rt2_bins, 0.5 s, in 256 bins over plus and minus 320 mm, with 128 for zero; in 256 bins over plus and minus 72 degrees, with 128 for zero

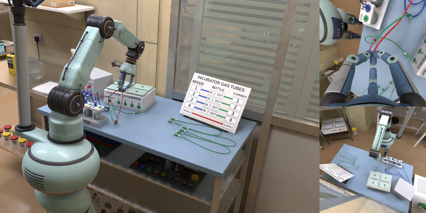R 449 34 204, -40 10 -91, 88 -23 -41, 1, tips 0 -8 149, 7 6 148, -6 5 147. Base. Camera -963 -969 897, 80 43 -42, 49 -87 5

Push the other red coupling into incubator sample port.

0 125 135 127 128 127 122 255 128 128 128 128 128 128 128 128 128 128 128 128
